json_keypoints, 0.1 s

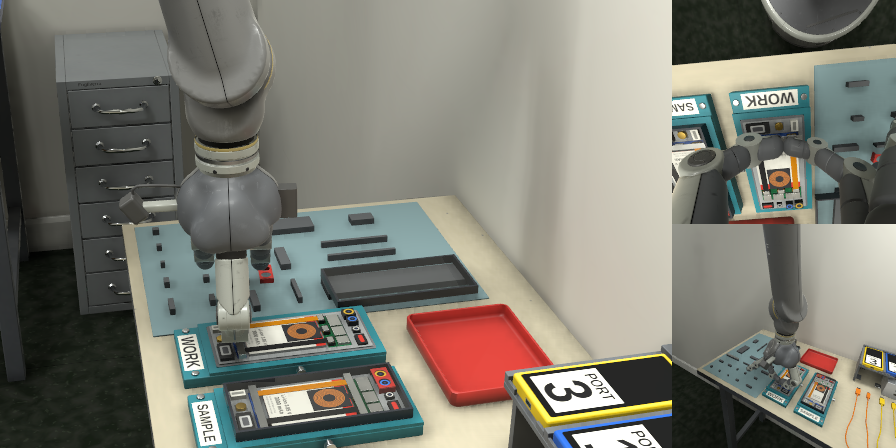R 431 -306 30, 2 1 -100, 33 95 2, 0, tips 0 -12 158, 30 122 159, 0 9 160, -30 119 162. Base. Camera 130 -1182 590, 38 81 -44, 91 -42 1
{"arm": {"points": [429.1, -307.5, 150.2, 427.8, -315.4, 30.1, 434.3, -296.5, 30.4], "thumb": [0.0, -12.3, 157.7], "index": [30.3, 122.2, 159.3], "middle": [0.0, 8.5, 160.1], "ring": [-30.3, 119.3, 161.8]}, "base": [0.0, 0.0, 0.000]}

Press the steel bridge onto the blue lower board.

{"arm": {"points": [428.5, -316.3, 148.1, 428.0, -324.3, 28.0, 432.5, -304.8, 28.3], "thumb": [0.0, -11.7, 157.0], "index": [30.3, 121.6, 160.0], "middle": [0.0, 7.1, 159.4], "ring": [-30.3, 121.9, 159.4]}}
